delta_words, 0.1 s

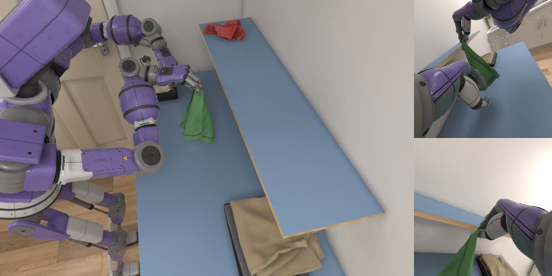R -46 575 717, 69 72 5, 72 -67 -21, 0, tips 14 38 125, 20 49 125, 4 47 125, -13 47 121. L -177 689 884, 4 97 -25, -60 22 77, 30, tips 15 -25 124, 21 -69 125, 4 -70 125, -13 -70 122. Base. Camera 1700, -2 76 65, 100 3 0

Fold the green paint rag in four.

R right 2 up 1 away 1t503519493i500490496m500497498r500500500 L right 3 down 7 away 2 tipnear 4 ccw 6 tipleft 3 open 1t500500500i500500500m500501500r500501500 B500500500
